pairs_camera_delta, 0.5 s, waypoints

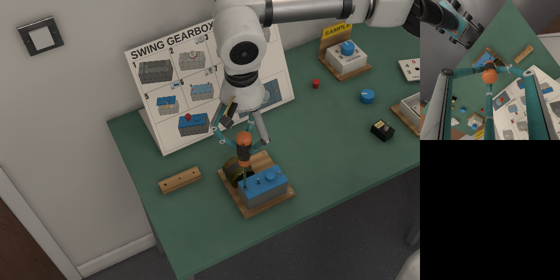R 73 6 1011, 9 59 80, -62 -60 51, 25, tips 0 -22 198, 17 11 198, -13 5 198. Base. Camera 1055, -7 -61 -79

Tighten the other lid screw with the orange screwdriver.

position x=+1 y=+0 z=+2 grip=-15 thumb thumb_x=+0 thumb_y=+28 thumb_z=-10 index index_x=-29 index_y=-26 index_z=-16 middle middle_x=+22 middle_y=-15 middle_z=-10 | base forward=+0 left=+0 turn_left=+0.0
